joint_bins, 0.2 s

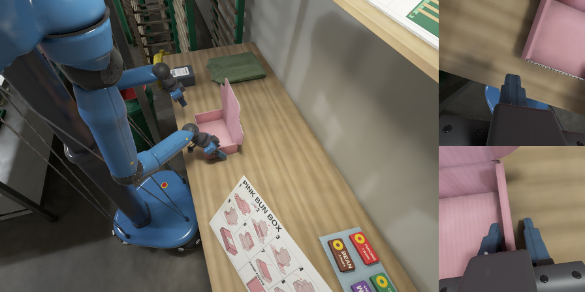R joints -30 -16 93 -32 -55 49, 413 -134 33, 57 -18 -80, -14 -98 12, 35. L joints -20 -26 127 -6 -84 20, 330 149 147, 31 0 -95, 0 -100 0, 0. Torso joints 830. Base. Camera 148 -725 970, 23 54 -81, 91 -41 -1

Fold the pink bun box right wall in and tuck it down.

126 135 121 120 117 143 94 128 128 128 128 128 128 1 128 128 128 128
